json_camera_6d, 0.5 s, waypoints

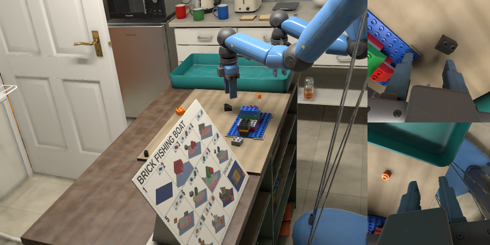R 401 -209 1777, 11 88 46, 98 -17 9, 30. L 187 -118 1682, 11 88 46, -24 -42 87, 46. Base. Camera 1657, -11 -88 -46
{"right": {"position": [0.401, -0.209, 1.777], "rotation": [-0.158, -0.444, 0.882, 0.981, -0.173, 0.088], "gripper": 0.030}, "left": {"position": [0.187, -0.118, 1.682], "rotation": [-0.964, 0.209, -0.166, -0.242, -0.421, 0.874], "gripper": 0.046}, "base": [0.000, 0.000, 0.000]}

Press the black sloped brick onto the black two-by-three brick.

{"right": {"position": [0.401, -0.209, 1.777], "rotation": [-0.157, -0.443, 0.883, 0.981, -0.173, 0.088], "gripper": 0.030}, "left": {"position": [0.178, -0.090, 1.731], "rotation": [-0.993, 0.075, 0.089, 0.043, -0.471, 0.881], "gripper": 0.046}, "base": [0.000, 0.000, 0.000]}
